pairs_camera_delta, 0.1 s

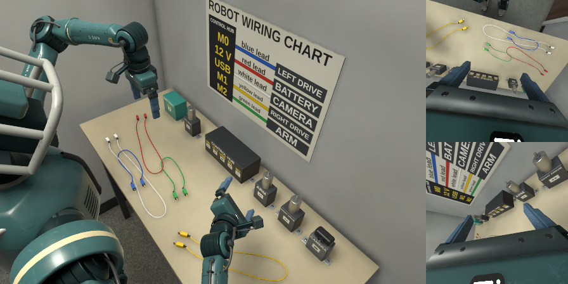R 77 160 851, 33 -38 86, 54 83 16, 110. L -202 -114 879, 0 72 70, -61 -55 57, 110. Base. Camera 954, 0 -72 -70

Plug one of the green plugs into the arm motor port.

R: position x=-24 y=+10 z=+23 rotation rx=-6.5 ry=-1.7 rz=+3.2 | L: position x=+0 y=+0 z=+0 | base forward=+0 left=+0 turn_left=+0.0
